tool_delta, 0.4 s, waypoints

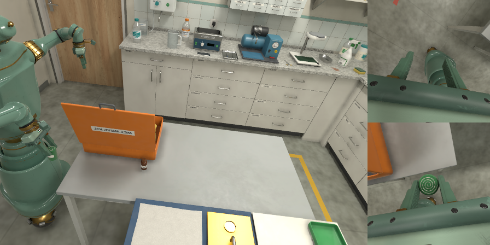R -507 781 724, 41 91 -3, -8 0 -100, 38. L -581 700 1423, 8 100 3, 27 0 -96, 61. Base. Camera 941, 7 62 79, 99 -11 0

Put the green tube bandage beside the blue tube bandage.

R481343488506499489491 L500500500 B500500500
